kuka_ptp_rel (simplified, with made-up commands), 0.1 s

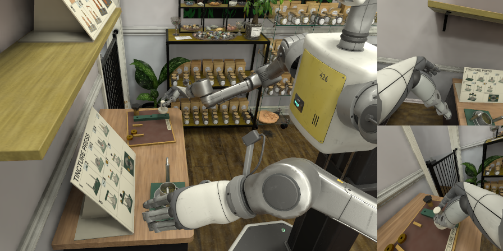R joints -16 53 -9 106 -13 -46 142, 532 -585 882, 77 16 -62, 20 -98 0, 7, tips 16 34 134, 17 65 135, 7 48 68, -11 46 61. L joints 14 89 -10 135 66 -44 88, 562 311 1164, 16 -65 -74, -97 -24 0, 104, tips 9 10 133, 25 -112 135, 6 -113 135, -11 -113 131. Torso joints 774. Base. Camera 611 691 1600, -14 -82 -56, -99 15 2

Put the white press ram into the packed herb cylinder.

R: PTP_REL {A1 0.12, A2 -0.92, A3 -1.48, A4 2.82, A5 -1.43, A6 -2.89, A7 -0.19}
R: GRIP(0.0)
L: PTP_REL {A1 0.01, A2 0.03, A3 0.03, A4 0.00, A5 0.05, A6 0.00, A7 0.00}
